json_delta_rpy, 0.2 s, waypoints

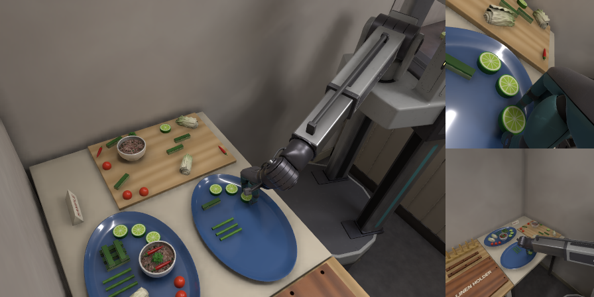R 594 274 25, 0 4 -100, 16 -99 -4, 19, tips 15 17 122, 15 69 123, 7 33 76, -8 29 69, -17 31 61. Base. Camera 922 887 879, -25 -67 -70, -96 26 9

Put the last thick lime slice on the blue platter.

{"arm": {"position": {"x": 1.8, "y": -4.9, "z": -3.4}, "grip": 0.18, "thumb": {"thumb_x": 0.0, "thumb_y": 0.5, "thumb_z": 0.0}, "middle": {"middle_x": -0.3, "middle_y": -0.4, "middle_z": 0.4}, "little": {"little_x": 0.7, "little_y": 0.1, "little_z": 0.7}}}
